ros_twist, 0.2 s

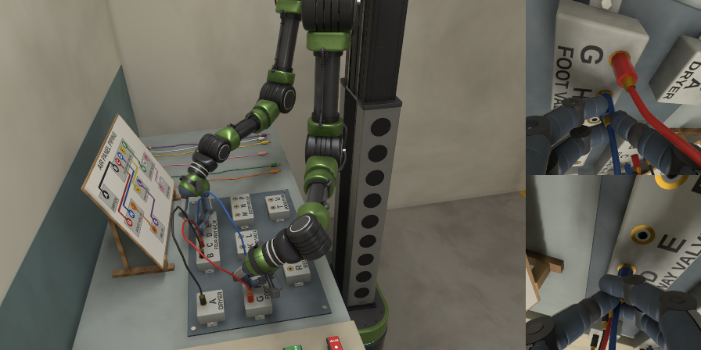R 459 257 77, 4 52 -85, -92 -31 -23, 0, tips 0 -3 142, 12 -3 143, -12 6 145. L 329 487 77, 31 -40 -86, 94 26 22, 0, tips 0 6 143, 12 -13 147, -12 -6 145. Base. Camera 331 1182 822, -7 -84 -54, -99 12 -6

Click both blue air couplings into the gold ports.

right_twist: {linear: {x: 0.006, y: 0.004, z: -0.011}, angular: {x: 0.00, y: 0.00, z: 0.00}}
right_gripper: {position: 0.000}
right_thumb: {thumb_x: 0.000, thumb_y: 0.000, thumb_z: 0.000}
right_index: {index_x: 0.000, index_y: 0.000, index_z: 0.000}
right_middle: {middle_x: 0.000, middle_y: 0.003, middle_z: 0.006}
left_twist: {linear: {x: 0.007, y: -0.010, z: -0.005}, angular: {x: 0.00, y: 0.00, z: 0.00}}
left_gripper: {position: 0.000}
left_thumb: {thumb_x: 0.000, thumb_y: 0.000, thumb_z: 0.000}
left_index: {index_x: 0.000, index_y: 0.000, index_z: 0.000}
left_middle: {middle_x: 0.000, middle_y: 0.000, middle_z: 0.000}
cmd_vel: {linear: {x: 0.000, y: 0.000}, angular: {z: 0.00}}
